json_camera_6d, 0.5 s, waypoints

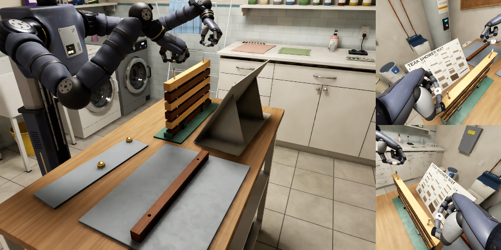R -47 -229 982, -2 64 77, 100 -4 6, 7, tips 18 31 106, 18 61 108, 6 45 62, -10 43 56, -22 42 51. L 88 -362 1234, -28 94 18, -69 -32 64, 7, tips 17 -31 106, 19 -62 108, 6 -45 63, -10 -43 56, -22 -42 51. Base. Camera 550, -1 -89 -46
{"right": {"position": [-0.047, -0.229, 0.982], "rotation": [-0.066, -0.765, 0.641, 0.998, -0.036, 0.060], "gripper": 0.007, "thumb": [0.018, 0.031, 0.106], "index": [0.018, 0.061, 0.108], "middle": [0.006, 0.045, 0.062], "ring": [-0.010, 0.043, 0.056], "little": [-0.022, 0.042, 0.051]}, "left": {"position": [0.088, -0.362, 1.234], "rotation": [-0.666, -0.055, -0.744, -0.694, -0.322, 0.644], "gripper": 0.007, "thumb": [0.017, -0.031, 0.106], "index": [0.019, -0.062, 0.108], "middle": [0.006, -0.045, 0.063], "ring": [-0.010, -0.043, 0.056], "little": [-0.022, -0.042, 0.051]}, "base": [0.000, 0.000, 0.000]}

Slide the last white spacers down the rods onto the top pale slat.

{"right": {"position": [-0.039, -0.224, 0.981], "rotation": [-0.062, -0.768, 0.638, 0.998, -0.042, 0.047], "gripper": 0.000, "thumb": [0.018, 0.038, 0.103], "index": [0.019, 0.052, 0.104], "middle": [0.006, 0.044, 0.063], "ring": [-0.011, 0.043, 0.055], "little": [-0.022, 0.042, 0.051]}, "left": {"position": [0.098, -0.353, 1.230], "rotation": [-0.666, -0.044, -0.744, -0.696, -0.322, 0.642], "gripper": 0.005, "thumb": [0.017, -0.031, 0.105], "index": [0.019, -0.058, 0.106], "middle": [0.006, -0.045, 0.064], "ring": [-0.010, -0.043, 0.056], "little": [-0.021, -0.042, 0.051]}, "base": [0.000, 0.000, 0.000]}
